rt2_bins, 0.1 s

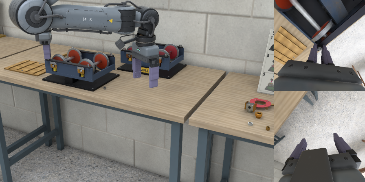R 160 -246 210, 0 0 -100, 0 -100 0, 94. L 35 453 129, 0 0 -100, -40 -91 0, 18. Base. Camera -439 -1191 638, 47 79 -39, 86 -52 0

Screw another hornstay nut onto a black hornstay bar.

0 128 128 128 128 128 128 0 128 128 130 128 128 128 182 128 128 128
